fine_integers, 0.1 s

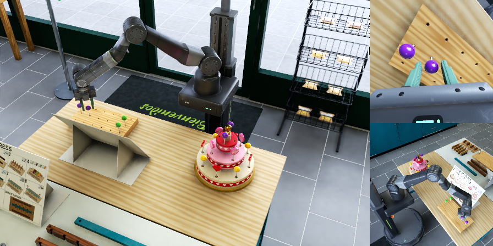R 446 -536 93, 0 0 -100, -70 71 0, 40. Base. Camera 1646 633 1346, -68 -33 -65, -43 90 -1
44618,-53587,9315,11935,-29041,-14,3970,0,0,0

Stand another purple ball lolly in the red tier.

44610,-53487,9063,11938,-29047,5,3970,3,-12,0
